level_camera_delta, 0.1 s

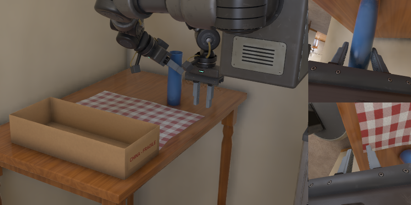R 168 565 1460, 0 100 -1, -85 0 52, 32. L 86 498 1599, 72 61 33, -42 1 91, 53. Base. Camera 628, 1 36 93, 100 -3 0

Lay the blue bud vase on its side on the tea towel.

R500500500 L503502501500500500500 B500500500
